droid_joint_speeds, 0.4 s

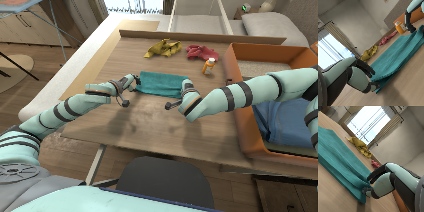R joints 94 43 -93 127 58 -116 152, 495 -45 27, 41 0 -91, 91 0 41, 21, tips 12 22 105, 18 57 106, 3 56 106. L joints 28 59 -26 135 41 -70 75, 491 179 28, 36 -22 -90, -89 20 -41, 21, tips 12 -22 104, 18 -56 106, 4 -56 105. Torso joints 191. Base. Head 9 49. Camera 166 13 426, 50 10 -86, 15 -99 -3

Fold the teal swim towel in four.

[0.12, 0.16, 0.04, 0.17, 0.20, 0.29, -0.24, 0.64, 0.000, -0.006, 0.000, 0.000, 0.004, 0.000, 0.000, 0.007, 0.000, 0.13, 0.30, 0.01, 0.05, 0.55, -0.05, -0.09, 0.64, 0.000, 0.007, 0.000, 0.000, -0.007, 0.000, 0.000, -0.007, 0.000, -0.002, 0.000, 0.000, 0.000, 0.00, 0.00]
